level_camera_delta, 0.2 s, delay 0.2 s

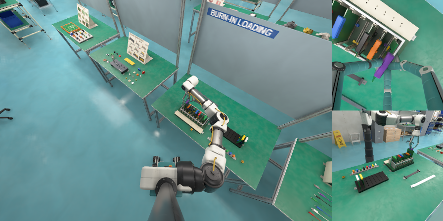R 213 995 646, 0 100 0, -78 0 63, 7, tips 0 -17 199, 3 4 199, -6 3 197. Base. Camera 1197, 0 88 47, 100 0 0

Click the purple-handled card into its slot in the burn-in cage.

R500557500500500500510t500524491i484475488m513487493 B500500500
